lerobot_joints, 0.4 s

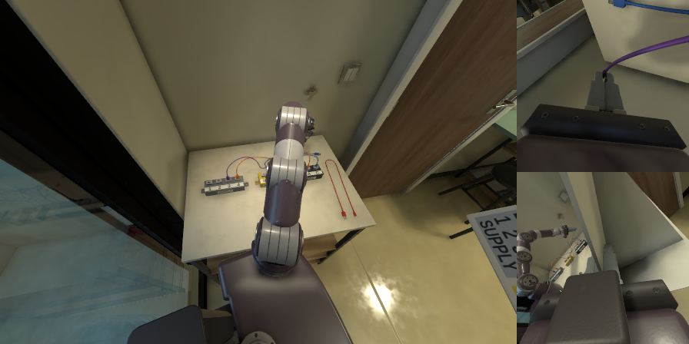R joints 41 18 27 86 -109 -93 77, 468 -264 334, 43 87 -22, 72 -48 -49, 7. L joints 60 62 0 65 68 37 -54, 487 688 123, 73 16 -67, -61 58 -53, 5. Torso joints 712. Base. Head 70 52. Camera -32 72 741, 21 58 -79, 94 -34 0
{"right_j1.pos": 41.2, "right_j2.pos": 17.9, "right_j3.pos": 26.6, "right_j4.pos": 86.4, "right_j5.pos": -109.4, "right_j6.pos": -92.7, "right_j7.pos": 77.2, "right_grip.pos": 8, "left_j1.pos": 60.4, "left_j2.pos": 62.3, "left_j3.pos": 0.2, "left_j4.pos": 65.1, "left_j5.pos": 68.0, "left_j6.pos": 36.9, "left_j7.pos": -54.4, "left_grip.pos": 5, "t1.pos": 712.2, "forward.pos": 0.0, "left.pos": 0.0, "turn_left.pos": 0.0, "pan.pos": 69.9, "tilt.pos": 52.0}

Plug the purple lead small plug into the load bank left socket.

{"right_j1.pos": 41.4, "right_j2.pos": 18.1, "right_j3.pos": 26.8, "right_j4.pos": 86.5, "right_j5.pos": -108.8, "right_j6.pos": -93.2, "right_j7.pos": 76.6, "right_grip.pos": 0, "left_j1.pos": 61.9, "left_j2.pos": 48.8, "left_j3.pos": 0.2, "left_j4.pos": 80.2, "left_j5.pos": 62.5, "left_j6.pos": 35.5, "left_j7.pos": -27.0, "left_grip.pos": 0, "t1.pos": 712.3, "forward.pos": -0.1, "left.pos": -0.1, "turn_left.pos": 0.0, "pan.pos": 69.9, "tilt.pos": 52.0}
